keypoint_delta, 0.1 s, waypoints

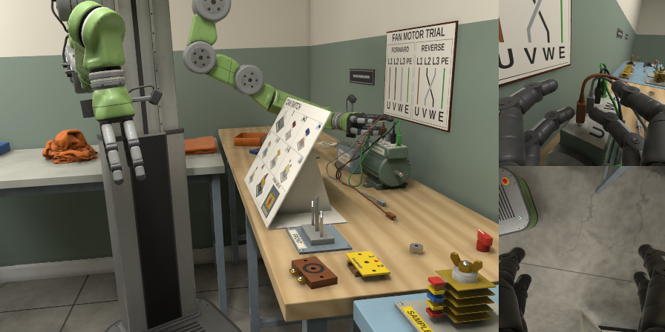R -239 186 763, 9 100 -4, 37 -7 -93, 126, tips 18 -74 147, 18 74 147, -18 74 147, -18 -74 147. L 395 210 1284, 57 0 -82, -82 -2 -57, 61, tips 18 41 147, 18 -36 148, -18 -17 146, -18 16 145. Base. Camera 381, -1 24 97, 100 4 0

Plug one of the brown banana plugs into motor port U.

R500500500r500500500 L500500500470499479531501521t500519500i500477499m500493500r500506500 B500500500
